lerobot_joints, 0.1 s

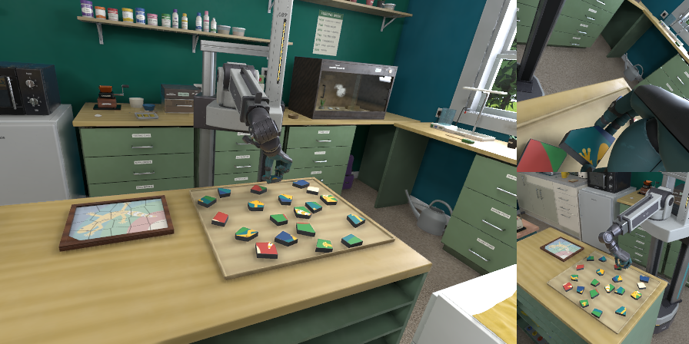R joints -17 77 27 29 -100 -128, 424 198 68, 0 0 -100, -80 59 0, 43, tips 15 16 122, 24 74 123, 6 74 123, -8 29 64, -17 31 57. Torso joints 703. Base. Camera 1405 137 490, -92 0 -38, -4 100 9
{"j1.pos": -16.8, "j2.pos": 76.9, "j3.pos": 27.3, "j4.pos": 29.4, "j5.pos": -99.8, "j6.pos": -127.6, "grip.pos": 46, "thumb_x.pos": 15.3, "thumb_y.pos": 15.9, "thumb_z.pos": 121.8, "index_x.pos": 23.5, "index_y.pos": 73.6, "index_z.pos": 123.0, "middle_x.pos": 6.1, "middle_y.pos": 73.7, "middle_z.pos": 123.2, "ring_x.pos": -7.6, "ring_y.pos": 29.0, "ring_z.pos": 63.6, "little_x.pos": -17.3, "little_y.pos": 30.9, "little_z.pos": 56.6, "t1.pos": 703.4, "forward.pos": 0.0, "left.pos": 0.0, "turn_left.pos": 0.0}

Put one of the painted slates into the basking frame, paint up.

{"j1.pos": -12.0, "j2.pos": 76.8, "j3.pos": 24.6, "j4.pos": 31.0, "j5.pos": -97.3, "j6.pos": -123.1, "grip.pos": 30, "thumb_x.pos": 15.9, "thumb_y.pos": 26.6, "thumb_z.pos": 120.1, "index_x.pos": 23.5, "index_y.pos": 67.2, "index_z.pos": 122.4, "middle_x.pos": 6.0, "middle_y.pos": 66.7, "middle_z.pos": 121.6, "ring_x.pos": -7.9, "ring_y.pos": 28.8, "ring_z.pos": 63.2, "little_x.pos": -16.8, "little_y.pos": 30.9, "little_z.pos": 57.4, "t1.pos": 703.4, "forward.pos": 0.1, "left.pos": 0.1, "turn_left.pos": 0.0}
